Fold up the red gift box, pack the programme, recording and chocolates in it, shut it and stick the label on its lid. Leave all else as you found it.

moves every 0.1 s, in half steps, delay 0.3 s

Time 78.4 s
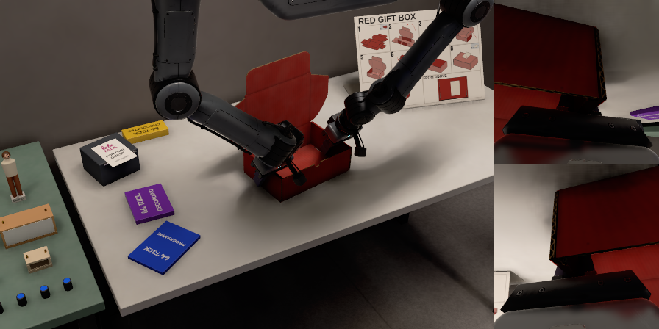C536 R557759618472586541418500443013e630644604 L509760584472588539419500442013e464660530

R499518499500500500507
R499522499
R499522499
R497524500
hold
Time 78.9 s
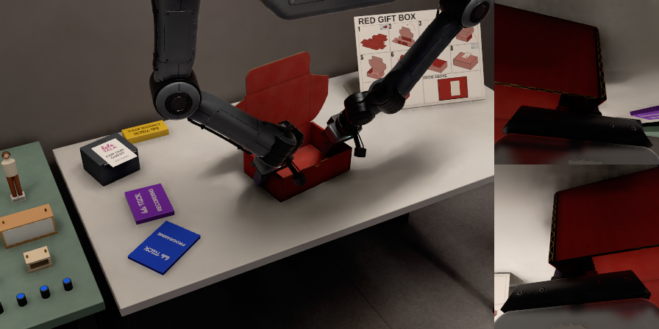C536 R557760618472587541418500443014e630644604 L509760584472588539419500442014e464660530

R499524501
hold
R499524501
hold
hold
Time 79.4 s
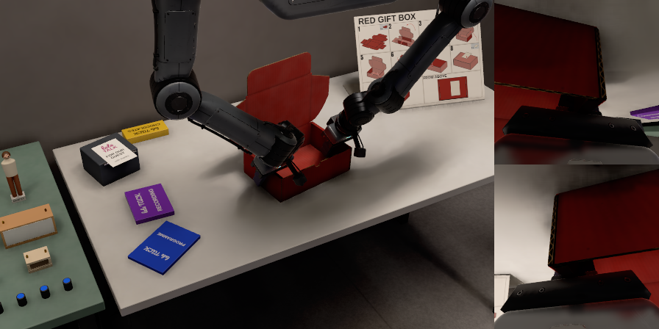C536 R557760618473588540418500443014e630644604 L509760584472588539419500442014e464660530

hold
R497508503505500503520 L499500501507502505520
R497496503505500503526 L497492503505504503526
R497492503 L497492503
hold
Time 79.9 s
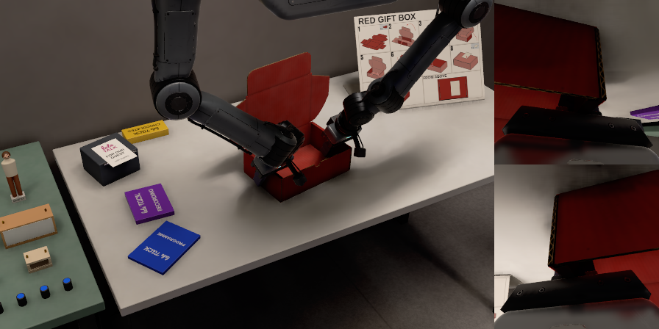C536 R557760618473588539418500443014e630644604 L509760584472588539419500442014e464660530

hold
hold
L500500500501500501500
R500496497e501496507 L501494499500500500500
R508468488495500497500e522478516 L508468491495500497500
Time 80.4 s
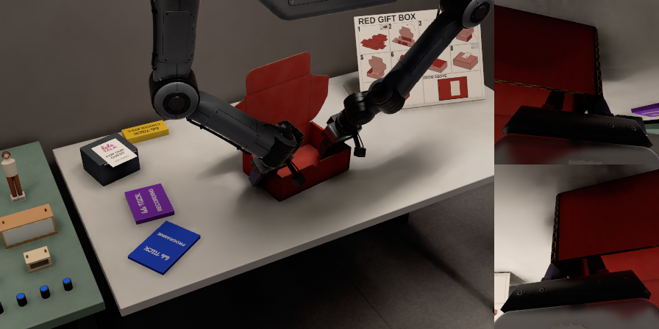C536 R557759618472587541418500443040e630644604 L508759584472587541418500443040e464660530

R514436480488500492500e543460518 L514438480488500492500
R519424476485500489500e550454517 L520424474486500491500
R519426473485500489500e547456514 L519424473486500491500
R522438467484500490500e540462510 L522438467482500489500
R523454466482500489500 L524454463482500489500
